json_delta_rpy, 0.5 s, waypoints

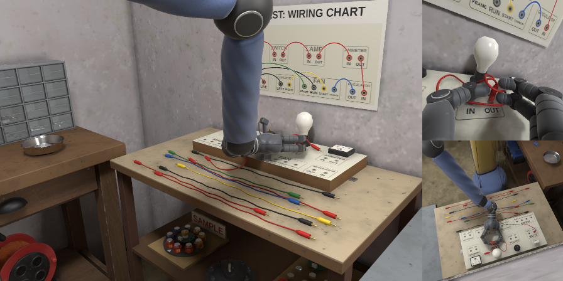R 1036 -405 72, 90 -40 -15, -37 -91 21, 12, tips 0 -16 158, 15 19 160, -15 17 160. Base. Camera -93 -909 496, 75 58 -32, 60 -80 -4

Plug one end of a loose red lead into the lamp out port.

{"arm": {"position": {"x": 0.9, "y": -5.0, "z": -1.3}, "rotation": {"roll": 11.3, "pitch": -5.9, "yaw": 4.4}, "thumb": {"thumb_x": 0.0, "thumb_y": 0.0, "thumb_z": -0.6}, "index": {"index_x": 0.0, "index_y": 0.2, "index_z": -0.3}, "middle": {"middle_x": 0.0, "middle_y": 0.3, "middle_z": -0.3}}}
